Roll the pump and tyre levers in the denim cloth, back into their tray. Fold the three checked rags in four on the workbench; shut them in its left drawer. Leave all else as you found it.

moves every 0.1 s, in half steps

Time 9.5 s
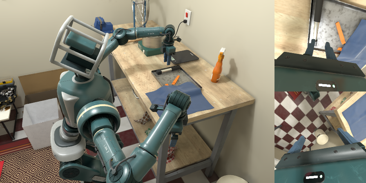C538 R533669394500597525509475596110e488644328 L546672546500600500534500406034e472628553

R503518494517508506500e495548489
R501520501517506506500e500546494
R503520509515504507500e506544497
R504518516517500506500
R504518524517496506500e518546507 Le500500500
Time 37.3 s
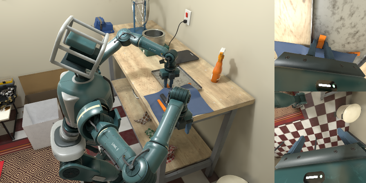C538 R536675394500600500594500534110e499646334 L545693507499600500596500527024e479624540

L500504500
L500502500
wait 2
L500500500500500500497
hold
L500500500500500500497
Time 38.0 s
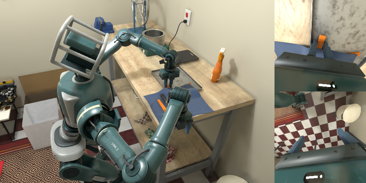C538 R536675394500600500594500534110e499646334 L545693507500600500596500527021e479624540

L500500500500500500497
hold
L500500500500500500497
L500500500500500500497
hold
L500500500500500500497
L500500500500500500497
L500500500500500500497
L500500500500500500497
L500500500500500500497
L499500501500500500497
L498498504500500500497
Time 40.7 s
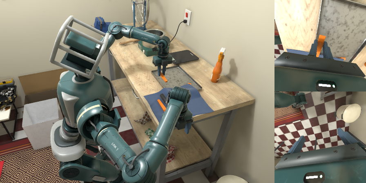C538 R536675394500600500594500534110e499646334 L535679521500600501595500531019e466618551

L489488419500498500497
L490500415e516480462
L492502414e518482458
L492502414500498500497e519486457
L490502412500498500497e521490455
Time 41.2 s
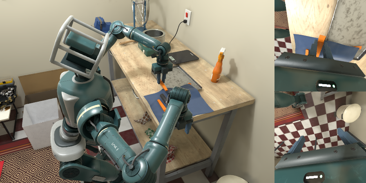C538 R536675394500600500594500534110e499645334 L532679498500600501595500533019e470613540

L490502412500498500497e519490454
L490502412500498500497e519492451
L492504416499498501497e518494449
L493508418497498500497
L493516432499500499497
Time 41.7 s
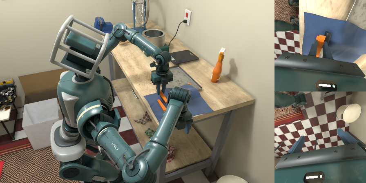C538 R536675394500600500594500534110e499645334 L530681474500600501594500534019e476611526

L497524462
L499528484500500500500
L500530494
L500524497
L500516500
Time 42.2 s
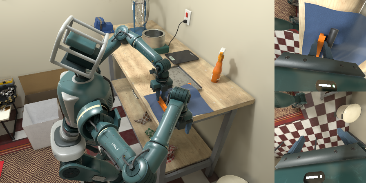C538 R536675394500600500594500534110e499645334 L529688471500600501594500534019e479613523

L500510500
hold
hold
L501498501500500500497
L501498501500500500497
L500500500500500500497
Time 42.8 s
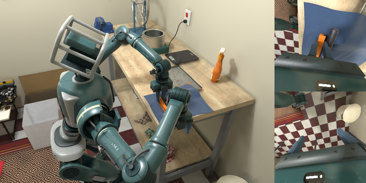C538 R536675394500600500594500534110e499645334 L530689471500600501594500534019e479614523

L500500500500500500497
L500500500500500500497
L500500500500500500497
L500500500500500500497
L500500500500500500497
L500504500500500500497
L500508500500500500497
L500512500499500499497
L501514501499500499497
L501512501499500501497
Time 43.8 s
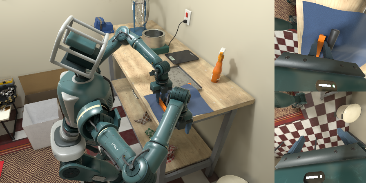C538 R536675394500600500594500534110e499645334 L530691471500600500594500534019e480615523

L501508499499500501497
L501504499500500500497
L500502500
hold
hold
L500500500500500500506
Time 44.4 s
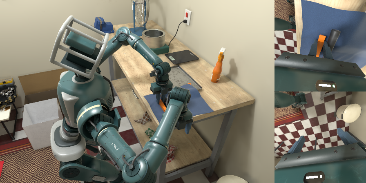C538 R536675394500600500594500534110e499645334 L530692471500600500594500534019e480616523

hold
hold
hold
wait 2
L500494500500500500507
L500488500
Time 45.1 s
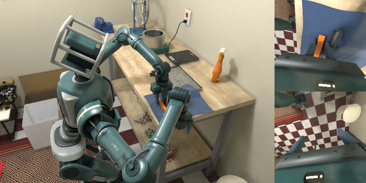C538 R536675394500600500594500534110e499645334 L530692471500600500594500534032e480615523

L500476500
L500466500
L503460503
L508462509
L517468517500510500500
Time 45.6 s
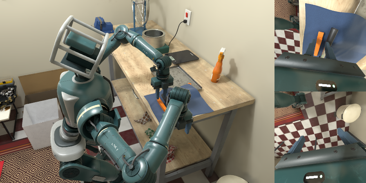C538 R536675394500600500594500534110e499645334 L530684471500600500594500534032e478613524

L526478525500520500500e501504504
L536488532500526500500
L542496538500532500500
L544498543500534500500
L546500542500534500500
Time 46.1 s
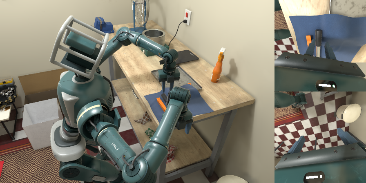C538 R536675394500600500594500534110e499646334 L540679481500600500600500509032e481618526

L547500543501534499500
L547500543501532499500
L549500545500534500500
L549500545500534500500
L549500545500534500500
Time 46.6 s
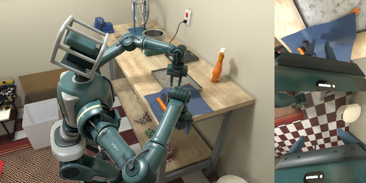C538 R536675394500600500594500534110e499646334 L554679493500600500597500477032e486626525

L549500542501534499500
L549500542500534497500
L549500542499532499500
L539500535500526500500
L524500522501516499500e523546417
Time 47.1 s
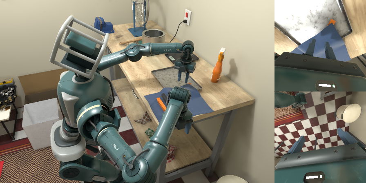C538 R536675394500600500594500534110e499646334 L566679503500600499587500451032e493638513

L510500510501508499500e513542427
Le504524458
hold
hold
hold
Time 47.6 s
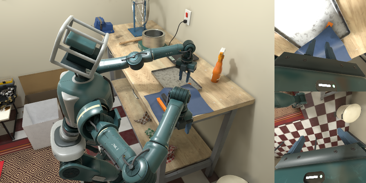C538 R536675394500600500594500534110e499645334 L568679505500600499584500446032e495644503

L506500503503502497500e497482528
L508504506507504496500e490470554
L512508513511506492500e489474549
L520510515513510488500e491480531
L525514517519512485500e492484524
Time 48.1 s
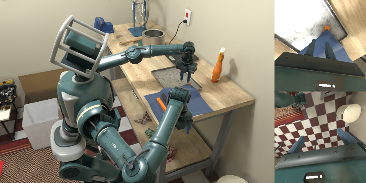C538 R536675394500600500594500534110e499646334 L570681508506600507581499441032e493638512

L528516520522512482500
L528514520520512483500
L529512522520512483500
L526514519520512483500
L524512516517512486500
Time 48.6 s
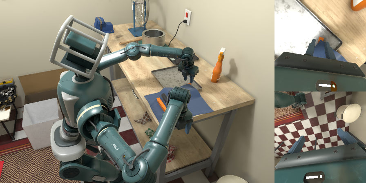C538 R536675394500600500594500534110e499645334 L578685513524594525574500432032e492636517

L517508512513508490500
L510506507507504493500
hold
hold
hold
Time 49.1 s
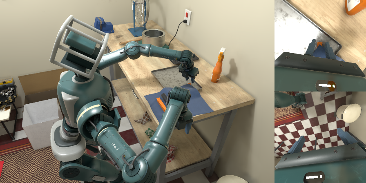C538 R536675394500600500594500534110e499645334 L581686515530591530571500429032e492635518

L501502499500502500500
L501508501
L503514503500502500500
L504518504500504500500
L506520503500504500500
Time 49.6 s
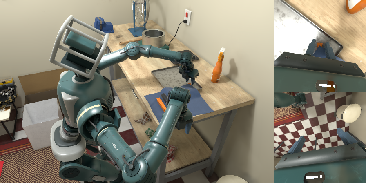C538 R536675394500600500594500534110e499645334 L581689516531591529569500427032e492636519

L504520504500504500500
L503516503500504500500
L503510503
hold
hold
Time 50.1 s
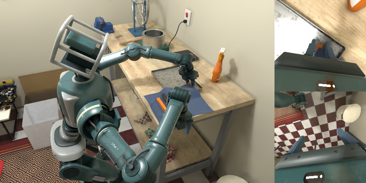C538 R536675394500600500594500534110e499645334 L582692516531591529567500426032e492638520

L500502500500500500495
hold
L500502500500500500495
hold
L500502500500500500495
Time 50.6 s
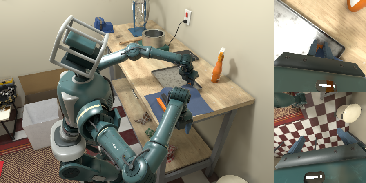C538 R536675394500600500594500534110e499645334 L582692516532591528567500426019e492638520

hold
L500502500500500500495
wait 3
L501500501
L503500503
L506496506
L508492509
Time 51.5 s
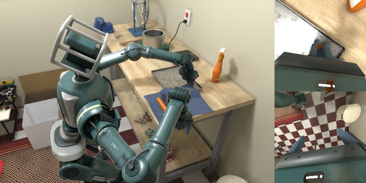C538 R536675394500600500594500534110e499645334 L582692517531591528567500426019e493639519

L508490511
L508488514
L507488516
L504488516
L503490514
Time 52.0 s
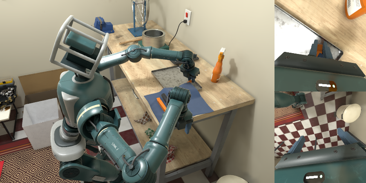C538 R536675394500600500594500534110e499645334 L585689521532591528567500426019e493640518

L503490511
L504494507
L503496506
hold
hold
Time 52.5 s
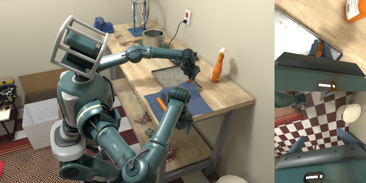C538 R536675394500600500594500534110e499645334 L585687523532591528567500426019e493641517

L500500500
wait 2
L498500504
L497500508
L493498518
L490498524
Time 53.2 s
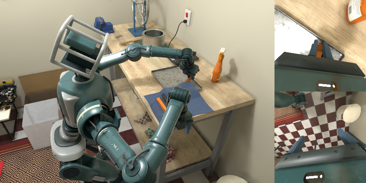C538 R536675394500600500594500534110e499645334 L584687525532590529567500426018e493639520

L488498531
L488498534
L488498534
L487496532
L487494532
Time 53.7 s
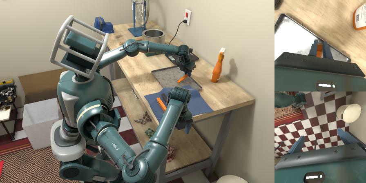C538 R536675394500600500594500534110e499645334 L581686535532590529567500426018e489636529

L482490531
L471474522
L460458513
L453456492500492503500e466450516
L451466469500484503500
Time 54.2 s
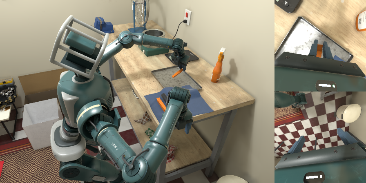C538 R536675394500600500594500534110e499645334 L571678537530591530570500429018e482627537

L453480451501476501500
L456494445500468500500
L457502441500466500500
L457504441499466501500
L457504441499466501500
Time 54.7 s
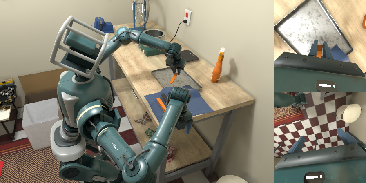C538 R536675394500600500594500534110e499645334 L560677523521590537587500450018e479618532

L457502441500466500500
L457502438501466501500e501480458
L457502438500466500500
L456502440500466500500
L456502443499468501500
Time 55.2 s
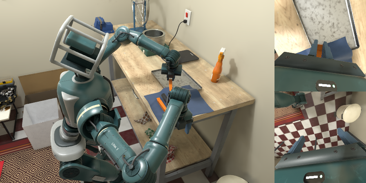C538 R536675394500600500594500534110e499645334 L546677505507590542599500483018e480614521

L456502440499466501500
L457502438500466500500
L457502438500466500500
L456504440500466500500
L457504441500468500500e499496459
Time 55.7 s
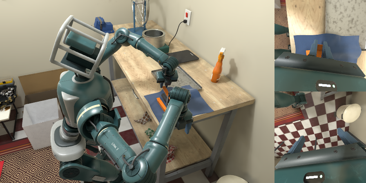C538 R536675394500600500594500534110e499645334 L534678488493591542599500516018e480612512

L459504440500468500500e498496458
L466508450500472500500
L475516463499480501500
L486522480499490501500e511514497
L496526493500496500500e515520510
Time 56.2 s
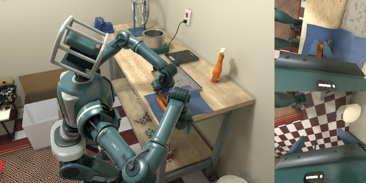C538 R536675394500600500594500534110e499646334 L527682478485590540594500534018e481613505

L500522500e513516510
L500514500
hold
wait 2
L500502500500502500500
L501504499
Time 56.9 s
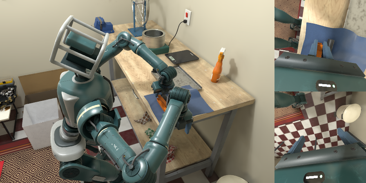C538 R536675394500600500594500534110e499645334 L527685478486590540594500534018e483615506

L501508499500504500500
L501512499500506500500
L500514500500506500500
L500514500500506500500
L500510500499506499500
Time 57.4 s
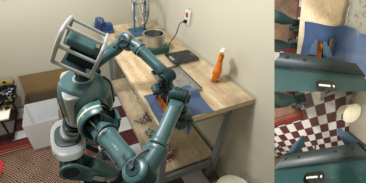C538 R536675394500600500594500534110e499645334 L527688478487590541596500529018e483616506

L501506499
hold
hold
hold
L499500501501500501510
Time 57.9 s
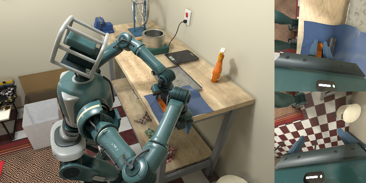C538 R536675394500600500594500534110e499645334 L528689477489591540596500528018e483616506

L499500501501500501508
hold
hold
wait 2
L500498500
L500492500
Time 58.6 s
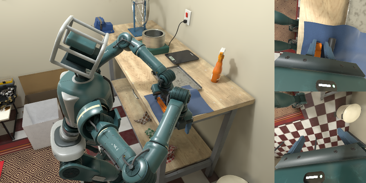C538 R536675394500600500594500534110e499645334 L527689478488590541596500528026e483616506

L501484501
L500478503
L496474504
L491472505497500500500
L487476507490500496500
